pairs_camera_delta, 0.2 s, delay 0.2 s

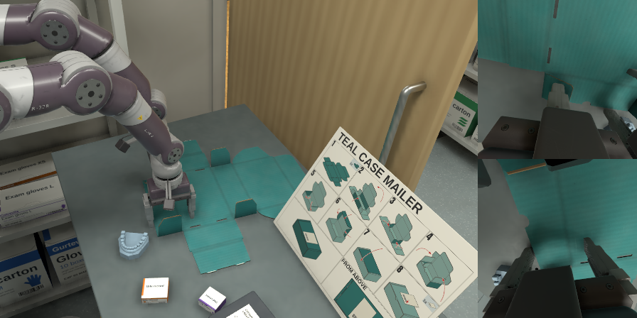R -173 146 1107, -5 77 64, 94 -18 28, 93. L -218 42 1189, -5 76 64, 34 62 -71, 0. Base. Camera 846, 4 -76 -64

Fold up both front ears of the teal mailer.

R: position x=-2 y=+5 z=+2 rotation rx=-0.6 ry=-0.8 rz=+0.9 grip=+1 | L: position x=+2 y=+21 z=+10 rotation rx=-0.2 ry=+0.1 rz=-0.1 | base forward=+0 left=+0 turn_left=+0.0
